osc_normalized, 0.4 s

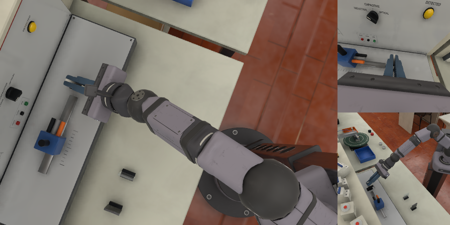R 460 -560 116, 57 -57 -60, -71 -70 -1, 5. Camera 286 -324 970, -3 -7 -100, -92 40 0

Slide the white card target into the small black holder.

[0.037, -0.042, -0.034, -0.004, 0.009, -0.001, 1.00]
